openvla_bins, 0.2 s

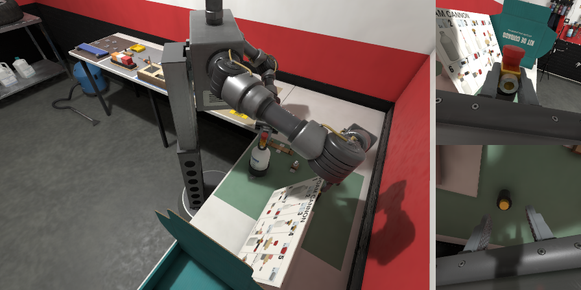R 449 164 912, 0 67 74, 11 -74 67, 54. L 207 -25 956, -31 70 -64, -95 -22 23, 26. Base. Camera 907, -1 -68 -73

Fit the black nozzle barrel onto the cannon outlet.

128 136 132 126 125 125 125 128 128 128 128 128 128 0 128 128 128
